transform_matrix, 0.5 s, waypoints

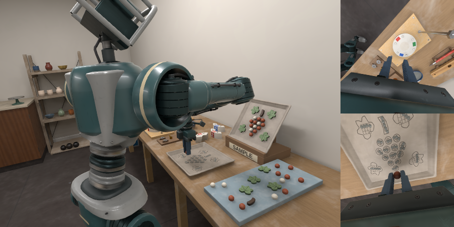R 385 0 70, -1 0 -100, -41 -91 0, 19. L 591 460 222, 1 -1 -100, 99 17 1, 30. Base. Camera -327 -569 528, 70 66 -27, 66 -75 -8
right matrix: 0.913 -0.409 -0.006 0.385 -0.409 -0.913 0.002 0.000 -0.006 0.001 -1.000 0.070; gripper: 0.019
left matrix: -0.171 0.985 0.007 0.591 0.985 0.171 -0.006 0.460 -0.007 0.006 -1.000 0.222; gripper: 0.030
base: 0.000 0.000 0.000

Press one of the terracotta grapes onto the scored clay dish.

right matrix: 0.913 -0.408 -0.005 0.382 -0.408 -0.913 0.006 0.010 -0.007 -0.004 -1.000 0.045; gripper: 0.016
